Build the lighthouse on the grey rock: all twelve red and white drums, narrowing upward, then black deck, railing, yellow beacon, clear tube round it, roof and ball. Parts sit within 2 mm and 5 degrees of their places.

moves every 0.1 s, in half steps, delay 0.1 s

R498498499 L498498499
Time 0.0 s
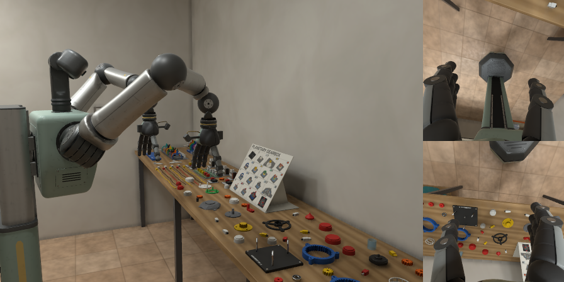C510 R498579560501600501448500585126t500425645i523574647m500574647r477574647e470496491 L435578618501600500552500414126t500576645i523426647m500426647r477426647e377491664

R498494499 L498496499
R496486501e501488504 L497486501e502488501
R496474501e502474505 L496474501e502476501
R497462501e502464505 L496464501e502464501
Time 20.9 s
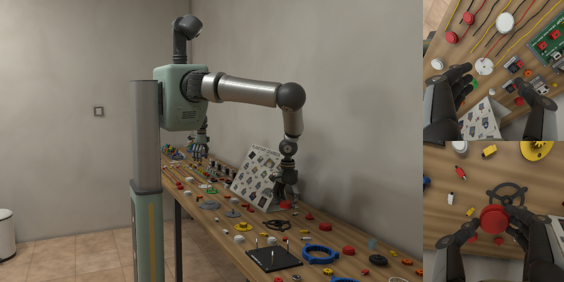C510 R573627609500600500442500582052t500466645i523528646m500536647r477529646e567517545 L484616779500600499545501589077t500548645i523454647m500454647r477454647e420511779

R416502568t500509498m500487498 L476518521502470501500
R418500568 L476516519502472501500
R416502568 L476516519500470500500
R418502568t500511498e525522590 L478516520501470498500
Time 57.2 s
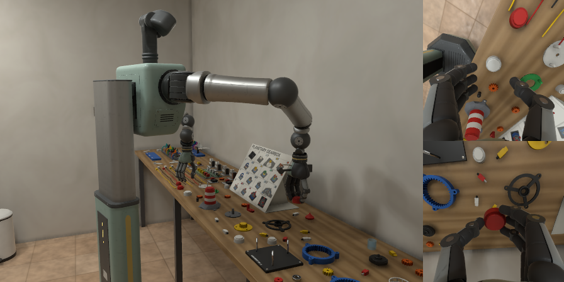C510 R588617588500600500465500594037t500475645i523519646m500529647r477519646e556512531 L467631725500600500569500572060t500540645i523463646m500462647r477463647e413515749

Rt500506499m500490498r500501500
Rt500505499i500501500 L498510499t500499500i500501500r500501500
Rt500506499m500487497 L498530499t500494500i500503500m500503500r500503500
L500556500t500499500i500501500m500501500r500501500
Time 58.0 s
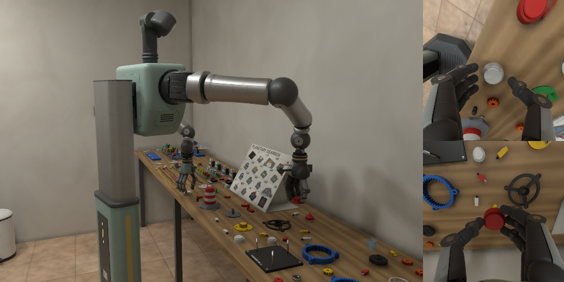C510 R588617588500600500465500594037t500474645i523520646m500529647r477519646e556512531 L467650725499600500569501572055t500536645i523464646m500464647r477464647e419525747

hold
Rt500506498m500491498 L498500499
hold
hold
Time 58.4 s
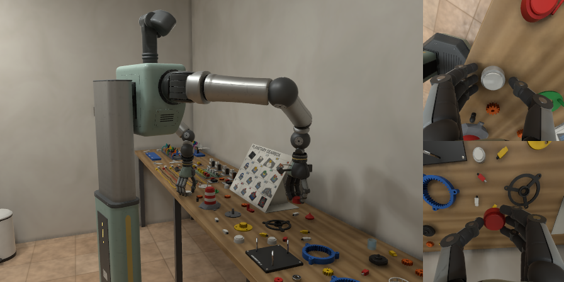C510 R588617588500600500465500594037t500473645i523520646m500529647r477519646e556512531 L467651725500600500569500572056t500537645i523464646m500464647r477464647e419526746

Rm500489497
Rt500508498i500499500m500488497 Lt500498500i500502500m500502500r500502500
Rt500509498 Lt500495500i500505500m500506500r500505500
Rr500499500 L497500501499500497500t500491500i500508500m500509500r500509500
Lt500490500i500510500m500505500r500510500
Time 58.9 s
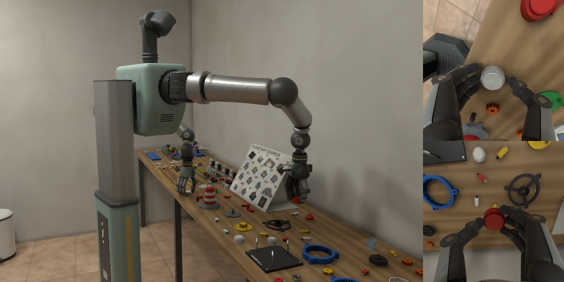C510 R588617588500600500465500594037t500474645i523519645m500528647r477519646e556512531 L467652725500600500569500572045t500532645i523469647m500470647r477470647e419526747

Lt500495500i500505500m500506500r500505500
Rt500508498m500490498 Lt500500499i500505500m500501500r500504500
Lt500489497i500504499m500508498r500505499
Rt500507498i500501500 L498496499t500476492i500510497m500514496r500511497
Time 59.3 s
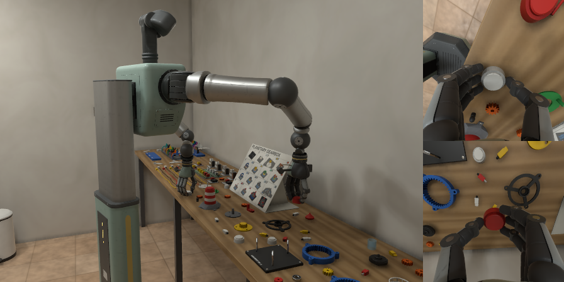C510 R588617588500600500465500594037t500474645i523519645m500529647r477519646e556512531 L467652725501600500569500572041t500528644i523476646m500470647r477476646e418526747

L498492499t500469488i500513496m500518495r500514496
Rt500506499 L498478499t500475490i500509497m500520494r500509497
Rm500489497 L499460497t500479492i500508498m500523494
L503436492t500482494i500506498m500518496r500507498e495464507
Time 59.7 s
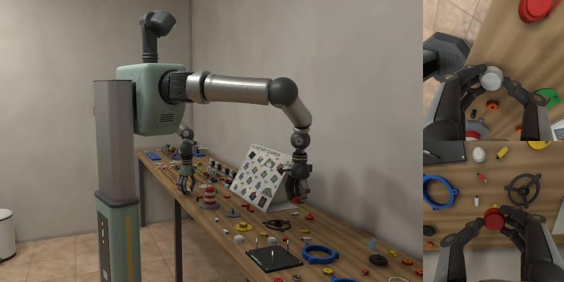C510 R588617588500600500465500594037t500473645i523520646m500528647r477519646e556512531 L467647725501600500569500572039t500525644i523479645m500468647r477480645e417524747

L508420484t500485495i500505499m500517496r500505498
L520418467t500486496i500504499m500518496r500505499
Rt500507498m500490498r500501500 L531426448t500487496m500519495r500504499
L541440434t500488497i500503500m500518496
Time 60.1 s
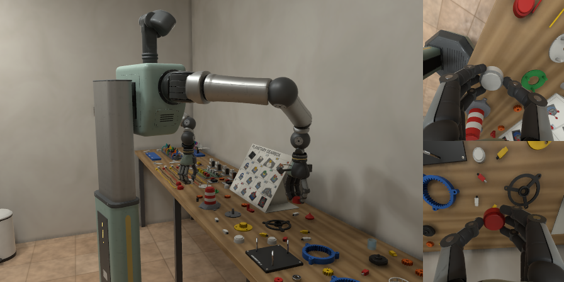C510 R587617588500600500465500594037t500473645i523520646m500528647r477519646e556512531 L473628716501600500569499572040t500525644i523479645m500468647r477480645e418516748

L550452425r500503499
L555464418499500502500t500489497i500502500e597490477
L554472415m500514497r500502500
Rt500507498m500489497r500499500 L554478415t500490497i500501499m500512498r500501500
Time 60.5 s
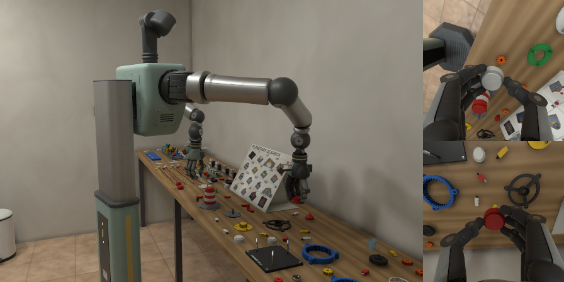C510 R588617588500600500465500594037t500473645i523520646m500528647r477519646e556512531 L485621699500600500569500572040t500526645i523479646m500469647r477480645e437514744

L551482416500500500500t500491498
L551482416m500514497r500501500
L548484424t500492498m500515497
L538488441i500500501
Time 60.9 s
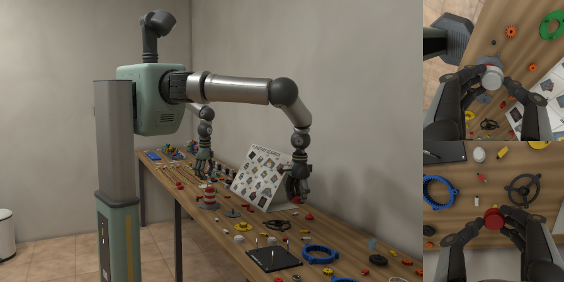C510 R588617588500600500465500594037t500473645i523520646m500528647r477519646e556512531 L496618683500600500569500573040t500526645i523479645m500469647r477479646e455515735

L526490458m500514497e545492469
L509494480t500492498m500512497e523494483
L499496496m500510498r500500499
Lt500493498i500500499r500499500
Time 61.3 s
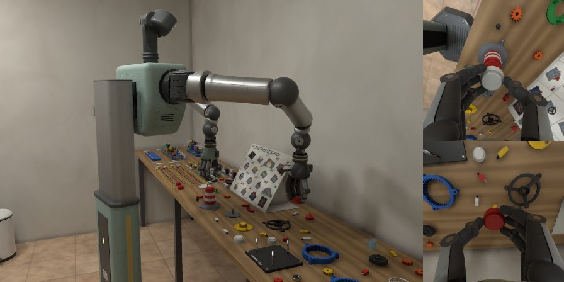C510 R588617588500600500465500594037t500473645i523520646m500528647r477519646e556511531 L499617677500600500569500573040t500526645i523478646m500469647r477479645e461514731

Lt500494498
L497502501m500514497
L497520501t500492498i500501500r500501500
L497538501t500490498m500515497r500502500
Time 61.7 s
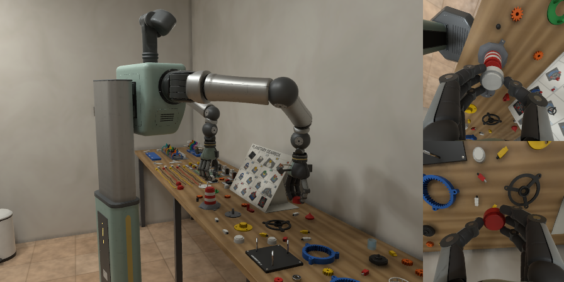C510 R588617588500600500465500594037t500473645i523520646m500528647r477519646e556511531 L499620677500600500569500573040t500527645i523479645m500469647r477479646e461515731

L497544503t500488497i500502500r500503500
L496540501
L496530501t500489497m500513497
L496518501t500491498i500501500m500511498r500501500
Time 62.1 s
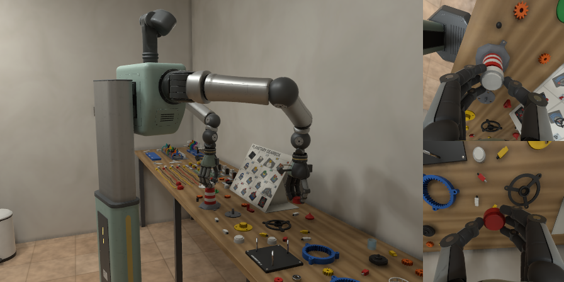C510 R588617588500600500465500594037t500473645i523520646m500528647r477519646e556511531 L499628678500600500569500572040t500527645i523479646m500469647r477480646e461521730

L498508499t500492498
L498502499t500493498i500499500r500500499
Lm500510498
Lt500494499r500499500
R495498502 Lt500495499m500509498
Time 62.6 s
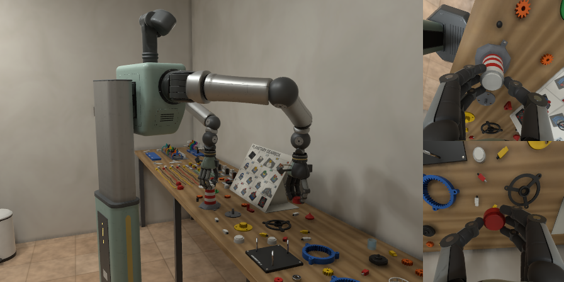C510 R588617588500600500465500594037t500473645i523520646m500528647r477519646e556511531 L499629678500600499569500572041t500527645i523478646m500469647r477479646e461522730

R485498512 Lt500498500m500503500r500500501
R472496526 L497500501502500501500t500501500m500499500r500501500
R455496543 Lr500500499
R440496555 Lt500501500i500499500m500499500r500499500
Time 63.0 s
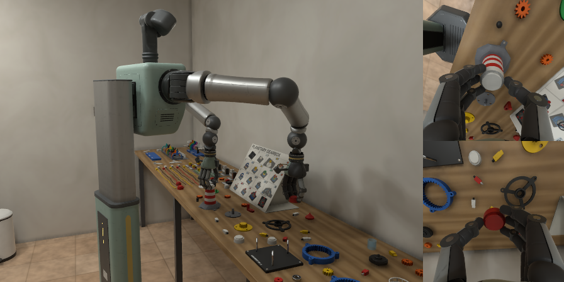C510 R582617594500600500465500594037t500473645i523520646m500528647r477519646e557512533 L499629678500600500569500572043t500528645i523478646m500467647r477479646e461522729

R432494565e517500547 L496498501t500501500i500498500r500498500
R429492568 L496494501t500503500i500496500m500497500r500496500
R428492570 L497480501t500507500i500491501m500494500r500490501
R425496567 L497462503500498500500t500510500i500488501m500492500r500487501
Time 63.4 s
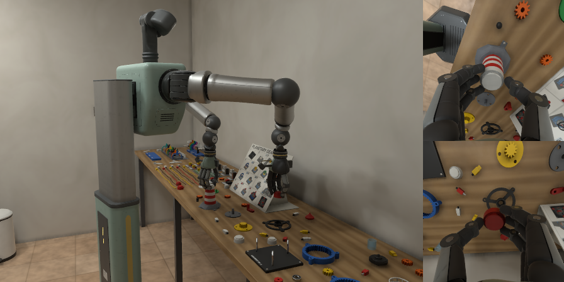C510 R565616610500600500465500594037t500473645i523520646m500528647r477519646e560513542 L499626678500600500569500573051t500532645i523472646m500464647r477472646e461521730

R427496567 L489454513500488500500t500508500m500495500
R427496567 L479458529500476500500t500505500i500494500m500499499
R429494568e510506578 L465472556500470500500i500497500m500502499r500497500
R426494569e507504587 L453486579500470500500
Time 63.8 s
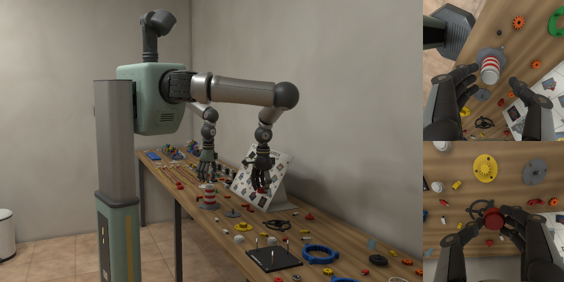C510 R552615623500600500465500594037t500473645i523520646m500528647r477519646e562515557 L495619684500600500557500582059t500538645i523464647m500461647r477464647e454516736

R426494571e503496592 L445500589500470500500m500502500
R428494570e498490595 L445510589500472500500
R429494568e493492597 L445514589500470500500
R430496566e488498593 L446516587500470500500
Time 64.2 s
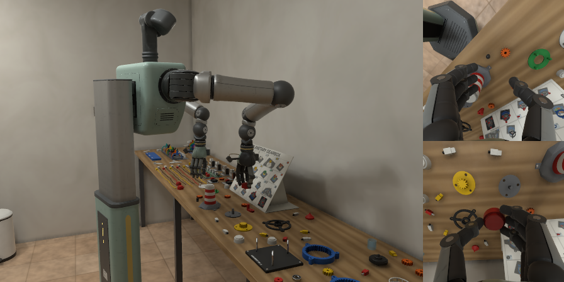C510 R536615639500600500465500594037t500473645i523520646m500528647r477519646e562513577 L483620704500600500537500593058t500538645i523464647m500463647r477464647e434515745

R430496566e481490600 L446518587500472500500e414496520
R430494566e473492601 L448518587500472500500
R430494566e470498591 L447516589500470500500
R430496566 L446516587502470501500
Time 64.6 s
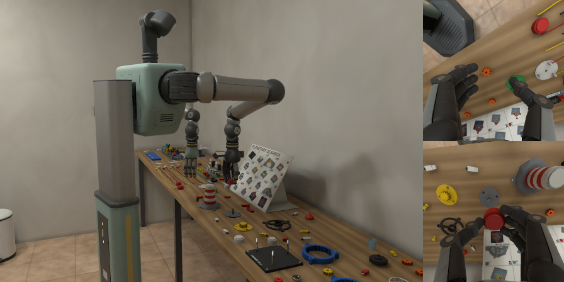C510 R521614654500600500465500594037t500473645i523520646m500528647r477519646e557512598 L472624724500600499515501599058t500538645i523464647m500463647r477464647e414514749

R430496564e458494587 L448518586503472499500
R431496562e451484591 L448518586501470498500
R434494561 L449516584500470500500
R439494557 L452514576502472501500
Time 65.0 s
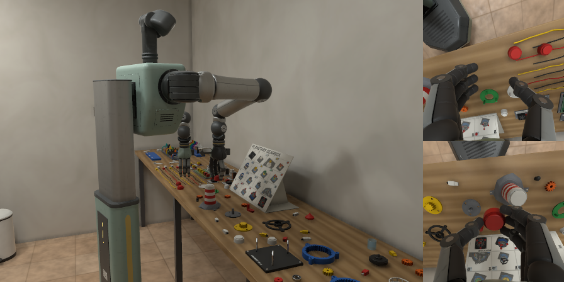C510 R506613669500600500465500594037t500473645i523520646m500528647r477519646e547511617 L460629743500600500493500600058t500538645i523464647m500463647r477464647e400514749

R455496543 L465510557502478501500
R469498527 L476506538500484500500
R483498511 L489502519500492500500
hold
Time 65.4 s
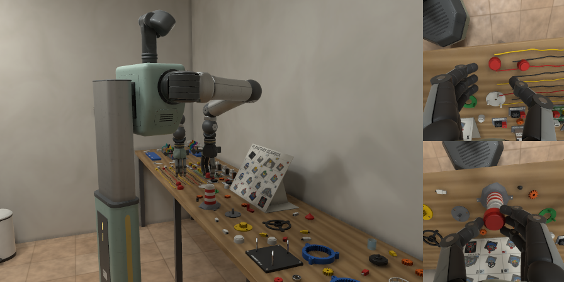C510 R498613676500600500465500594037t500473645i523520646m500528647r477519646e541512624 L454631754500600500480500598058t500538645i523464647m500463647r477464647e395515748

hold
hold
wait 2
L499498496
R501498496 L500496494
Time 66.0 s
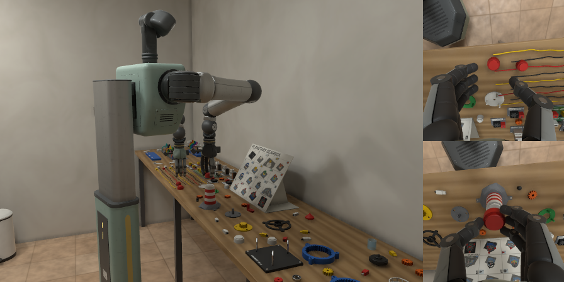C510 R498613676499600500465500594037t500473645i523520646m500528647r477519646e541512624 L454631753500600500481500598058t500538645i523464647m500463647r477464647e395515748

hold
hold
L501498498
hold
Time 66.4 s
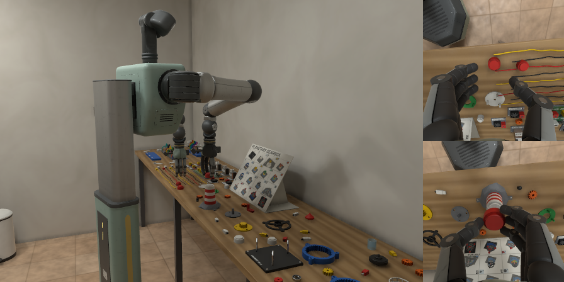C510 R498613676499600500465500594037t500473645i523520646m500528647r477519646e541512624 L454631753500600500481500598058t500538645i523464647m500463647r477464647e395515748

R501510498
R501528498
R501540498
R502542501501500498500
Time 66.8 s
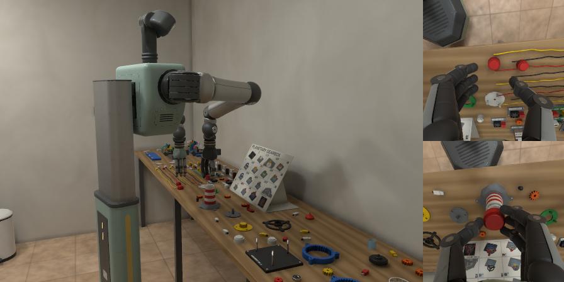C510 R499620676500600500465500594037t500473645i523520646m500528647r477519646e541515624 L454631753500600500481500598058t500538645i523464647m500463647r477464647e395515748

R501536498e488516510
R499524497
R499512497
hold
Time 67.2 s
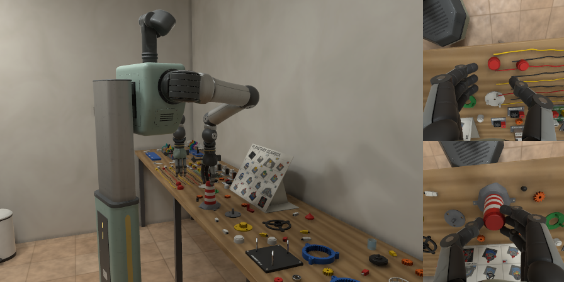C510 R499624677500600500465500594037t500473645i523520646m500528647r477519646e539518626 L454631753500600500481500598058t500538645i523464647m500463647r477464647e395515748

hold
R501500496t500504499m500494499
Rt500499500m500499500
Ri500501500m500501500r500501500
Rt500499500
Rt500499500i500502500m500501500r500502500
R499494496t500499500i500502500m500501500r500502500
R499478496t500495500i500506500m500505500r500506500
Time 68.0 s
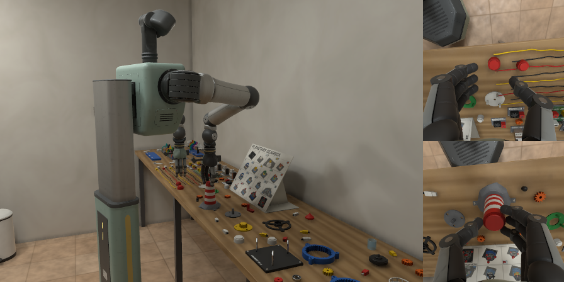C510 R499624676500600500465500594041t500471645i523521646m500530647r477520646e539518625 L454631753500600500481500598058t500538645i523464647m500463647r477464647e395515748

R502460494500498500500t500492500i500511501m500508500r500513501
R507454475t500492500i500512501r500513501
R512460453500496500500m500504500
R519476424499494502500m500501500r500505500
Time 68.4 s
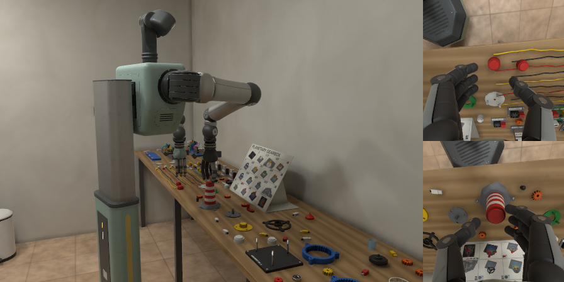C510 R500616673500600500464500593054t500465645i523532647m500537647r477532647e544513621 L454631753500600500481500598058t500538645i523464647m500463647r477464647e395515748

R527492401m500499500
R530504392500496500500i500501500m500498500e548496426
R529512389500494500500e542496424
R528516391498494499500
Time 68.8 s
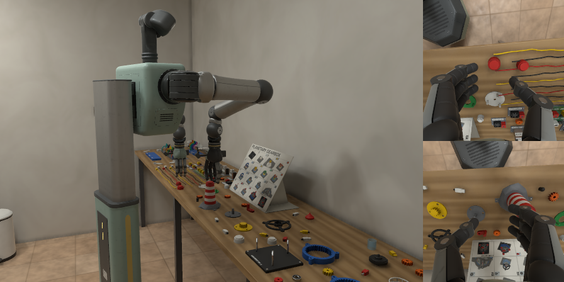C510 R507616649500600500460500592055t500463645i523535647m500536647r477535647e554512604 L455631753500600500481500598058t500538645i523464647m500463647r477464647e395515748

R528518393498496499500
R528520391500496500500
R529520389500496500500
R528518391500494500500e521502395
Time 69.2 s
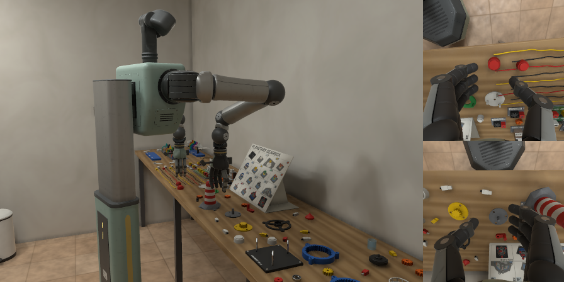C510 R513620626500600500457500590055t500463645i523535647m500536647r477535647e561514583 L454631753500600500481500598058t500538645i523464647m500463647r477464647e395515748

R528518391e514498388
R527518395499496502500e502514369
R528518393499494502500e489524347
R528518391500494500500e471526337
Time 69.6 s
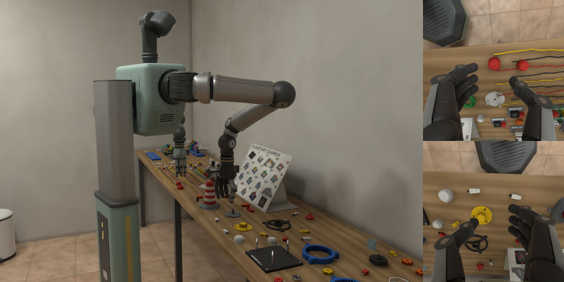C510 R519624603499600500453500588055t500463645i523535647m500536647r477535647e562516554 L454631753500600500481500598058t500538645i523464647m500463647r477464647e395515748

R528520391e455518340
R528520393500496500500e439508351
R526516403500494500500e433498368
R521512423e444490408
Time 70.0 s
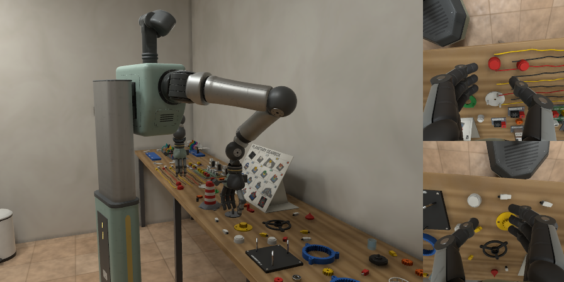C510 R525628582499600500451500587055t500463645i523535647m500536647r477535647e549518520 L454630753500600500481500598058t500538645i523464647m500463647r477464647e395515748

R515510446
R508504473501498498500
R501500492
hold
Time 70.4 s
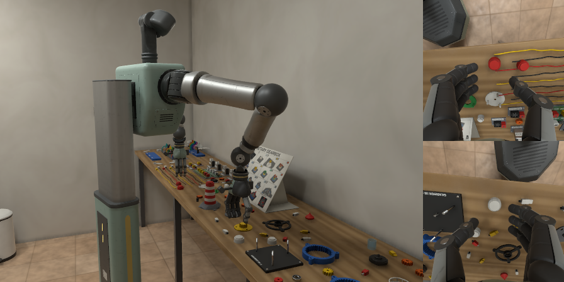C510 R528630573500600500449500586055t500463645i523535647m500536647r477535647e543517512 L454631753500600500481500598058t500538645i523464647m500463647r477464647e395515748

hold
hold
hold
hold
R497500501
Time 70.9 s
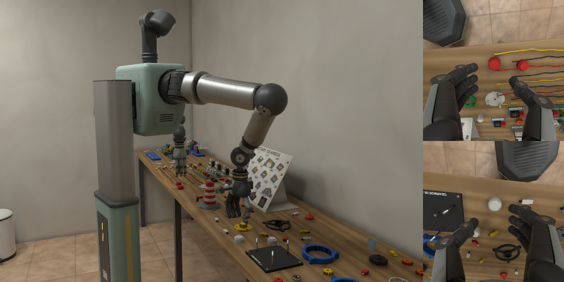C510 R528630573500600500449500586055t500463645i523535647m500536647r477535647e544517512 L454631753500600500481500598058t500538645i523464647m500463647r477464647e395515748

hold
hold
hold
R499520497t500501500i500499500m500499500r500499500
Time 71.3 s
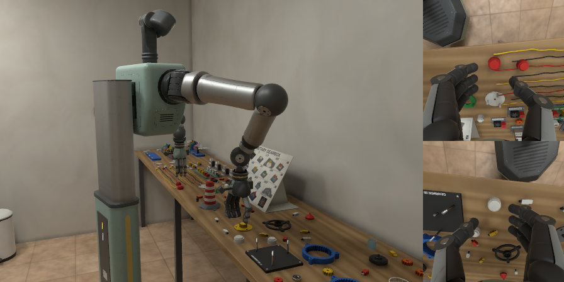C510 R528631573500600500449500586055t500463645i523535647m500536647r477535647e544517512 L454631753500600500481500598058t500538645i523464647m500463647r477464647e395515748

R499546497t500505500i500498500m500497500r500497500
R498570499t500502500i500499500m500498500r500499500
R496582499t500503500i500498500m500498500r500498500e512544532
R497570497500500500500t500499500i500499500r500500499e506540524
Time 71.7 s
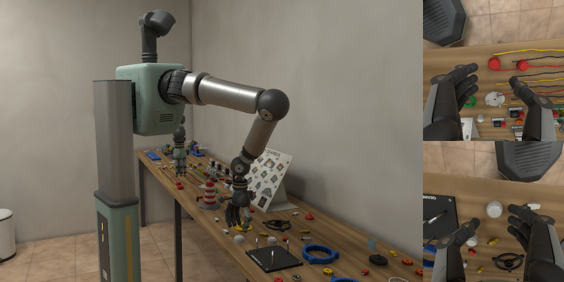C510 R527644573500600500449500586051t500465645i523534647m500534647r477534647e547524518 L454631753500600500481500598058t500538645i523464647m500463647r477464647e395515748

R499548497r500500499
R498524499r500501500
hold
hold
